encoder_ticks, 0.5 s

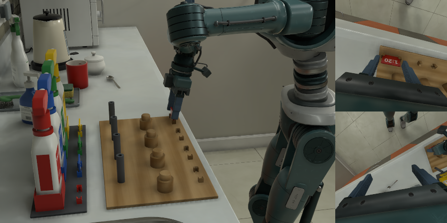R joints 121 50 -95 115 -64 98 -114, 371 -190 317, 0 0 -100, 0 100 0, 110. L joints 91 29 -115 116 -113 72 -69, 394 100 40, 19 6 -98, -30 95 0, 62. Torso joints 491. Base. Camera 239 1368 569, 12 -92 -38, -99 -13 0
3420,2618,967,3361,1316,3165,755,110,3079,2378,740,3369,767,2863,1261,62,491,0,0,2048

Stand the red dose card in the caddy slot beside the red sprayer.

3420,2618,967,3361,1316,3165,755,110,3075,2377,738,3367,762,2860,1262,22,491,0,0,2048
